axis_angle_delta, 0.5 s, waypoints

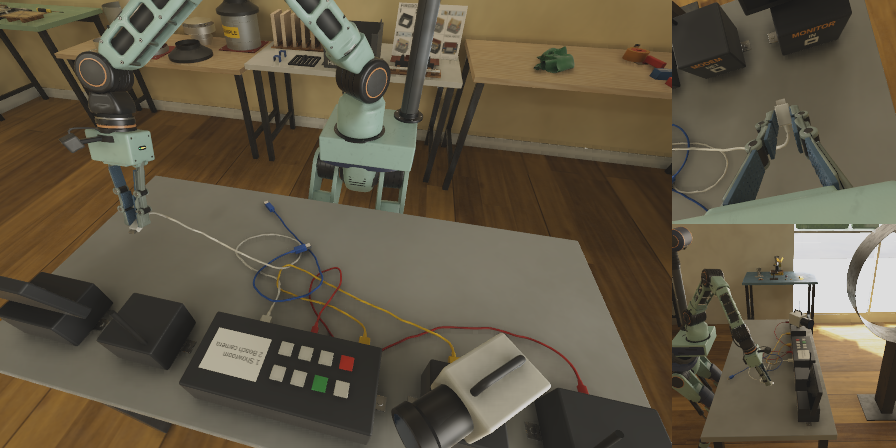R 476 -417 935, 37 1 -93, 0 -100 -1, 20. Base. Camera 841 112 1398, -68 -15 -72, -22 98 0

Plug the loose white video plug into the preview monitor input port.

position: 1.0 -8.3 -4.6; rotation: -0.55 -0.60 -0.58 0.9; gripper: 0.0
base: 0.0 0.0 0.0
